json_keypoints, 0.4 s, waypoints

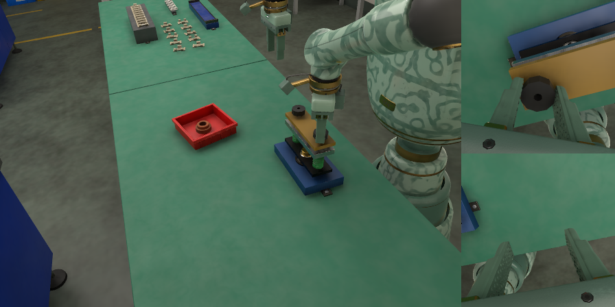R 339 -289 231, 1 0 -100, -3 -100 0, 59. L 374 45 157, 0 0 -100, -53 -85 0, 34. Base. Camera 774 669 687, -21 -75 -62, -94 33 -8
{"right": {"points": [337.7, -289.3, 350.9, 339.8, -249.1, 231.1, 337.7, -328.5, 230.7]}, "left": {"points": [374.0, 44.6, 277.2, 359.4, 21.6, 157.2, 388.2, 67.7, 157.2]}, "base": [0.0, 0.0, 0.000]}

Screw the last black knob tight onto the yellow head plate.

{"right": {"points": [337.2, -289.0, 351.1, 339.4, -248.8, 231.3, 337.3, -328.3, 231.0]}, "left": {"points": [373.6, 44.4, 275.8, 366.2, 37.4, 155.8, 380.1, 51.8, 155.8]}, "base": [0.1, 0.0, 0.000]}
